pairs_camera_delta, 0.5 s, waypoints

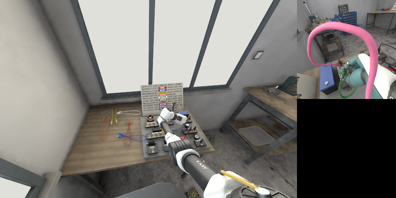R 295 165 864, 34 20 92, 86 31 -39, 0, tips 9 42 122, 28 51 125, 7 46 63, -11 43 55, -23 42 51. Base. Camera 740, 1 -78 -62

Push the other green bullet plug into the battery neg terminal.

position x=+1 y=-1 z=+4 rotation rx=-0.1 ry=+0.0 rz=-0.4 thumb thumb_x=+8 thumb_y=+13 thumb_z=-5 index index_x=-8 index_y=-14 index_z=-7 middle middle_x=+0 middle_y=-1 middle_z=+0 ring ring_x=+1 ring_y=-1 ring_z=+0 little little_x=+1 little_y=+0 little_z=-1 | base forward=+0 left=+0 turn_left=+0.0
